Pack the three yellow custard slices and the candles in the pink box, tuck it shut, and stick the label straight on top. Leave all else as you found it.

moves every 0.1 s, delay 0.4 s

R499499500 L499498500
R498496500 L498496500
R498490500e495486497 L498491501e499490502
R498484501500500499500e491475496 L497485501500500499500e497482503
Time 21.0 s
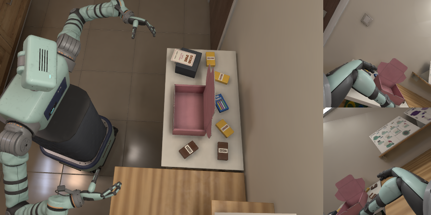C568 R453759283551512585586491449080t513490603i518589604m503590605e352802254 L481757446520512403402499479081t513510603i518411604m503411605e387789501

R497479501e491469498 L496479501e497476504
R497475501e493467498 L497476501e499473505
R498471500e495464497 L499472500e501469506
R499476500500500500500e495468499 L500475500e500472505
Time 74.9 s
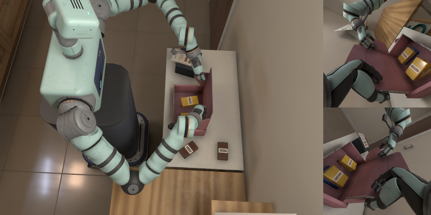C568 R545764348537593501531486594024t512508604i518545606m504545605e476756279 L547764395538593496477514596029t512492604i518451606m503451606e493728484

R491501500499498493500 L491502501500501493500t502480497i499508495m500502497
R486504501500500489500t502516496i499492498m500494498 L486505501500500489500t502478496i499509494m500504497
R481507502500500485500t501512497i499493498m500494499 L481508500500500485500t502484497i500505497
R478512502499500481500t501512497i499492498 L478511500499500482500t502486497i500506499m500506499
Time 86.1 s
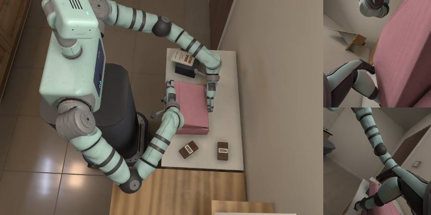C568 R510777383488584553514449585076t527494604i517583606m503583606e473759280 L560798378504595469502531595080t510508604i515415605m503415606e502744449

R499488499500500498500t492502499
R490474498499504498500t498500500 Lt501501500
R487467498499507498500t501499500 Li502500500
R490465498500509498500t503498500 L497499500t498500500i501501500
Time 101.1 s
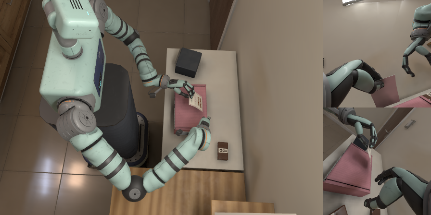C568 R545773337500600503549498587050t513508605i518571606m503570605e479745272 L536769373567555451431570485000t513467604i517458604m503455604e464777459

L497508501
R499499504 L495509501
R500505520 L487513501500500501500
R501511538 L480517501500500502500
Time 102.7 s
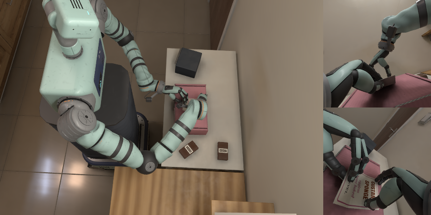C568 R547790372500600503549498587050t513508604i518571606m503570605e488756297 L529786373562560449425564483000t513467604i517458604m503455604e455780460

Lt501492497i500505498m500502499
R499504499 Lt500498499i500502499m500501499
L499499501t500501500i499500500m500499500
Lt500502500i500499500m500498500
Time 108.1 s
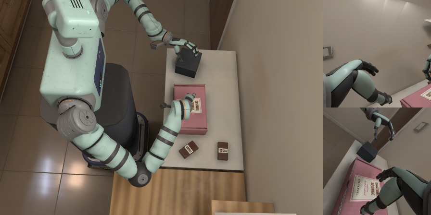C568 R530779365500600502553498585075t513495604i518583605m504583605e482754285 L534763421550560438423563499069t513501604i517420606m503420605e451742506

R499478455500508500500
R498479457500507500500e479481475
R498487474500504500500
R499495492
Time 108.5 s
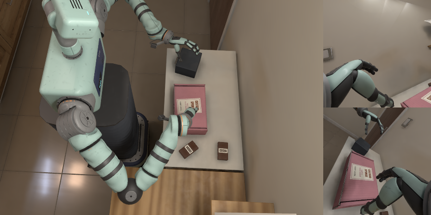C568 R530768342500600503564498577075t513495604i518583605m504583605e473744267 L534761420550560438423563499075t513505604i517417605m503417605e452739507

R500498499499501500500
hold
hold
hold
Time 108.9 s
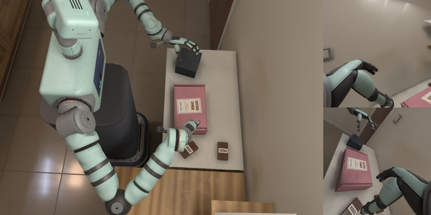C568 R530762330501600503569497572075t513495604i518583605m504583605e467739260 L534761420550560438423563499075t513505604i517417605m503417605e452739507

hold
L498498500
L498498501
R499499500
hold
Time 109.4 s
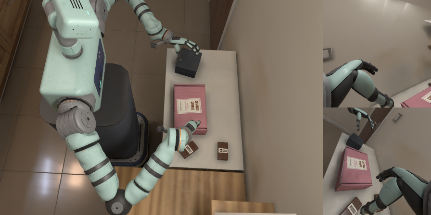C568 R530762330501600502570498572075t513495604i518583605m504583605e467739259 L534761420550560438423563499075t513505604i517417605m503417605e452739507

hold
hold
hold
hold
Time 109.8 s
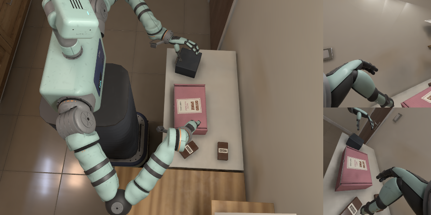C568 R530762330501600502570498572075t513495604i518583605m504583605e467739260 L534761421550560438423563499075t513505604i517417605m503417605e452739507

hold
hold
hold
hold
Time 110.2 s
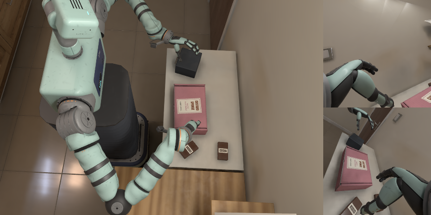C568 R530762330501600502570498572075t513495604i518583605m504583605e467739259 L534761420550560438423563499075t513505604i517417605m503417605e452739507

hold
hold
hold
hold
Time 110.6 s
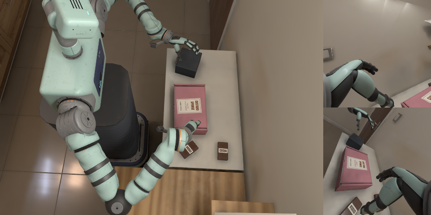C568 R530762330501600502570498572075t513495604i518583605m504583605e467739259 L534761420550560438423563499075t513505604i517417605m503417605e452739507

done
